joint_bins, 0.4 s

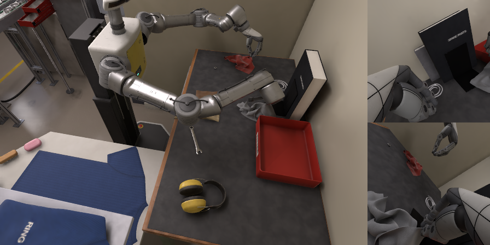R joints 78 38 -54 61 107 -60 -60, 830 -92 1044, 29 15 -95, 5 98 18, 0, tips 18 46 135, 23 58 137, 7 54 136, -11 51 131. L joints 65 53 -43 108 53 -81 63, 733 187 1124, 10 -17 -98, -99 1 -10, 0, tips 18 -46 134, 26 -56 136, 7 -55 135, -11 -56 132. Torso joints 718. Base. Camera 554 -904 1820, -12 61 -78, 98 19 -1

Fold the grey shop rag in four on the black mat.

134 137 121 150 121 132 147 0 128 128 128 128 128 128 128 128 128 128 128 128 129 128 128 128 129 127 128 0 128 128 128 128 128 128 128 128 128 128 128 128 126 128 128 128
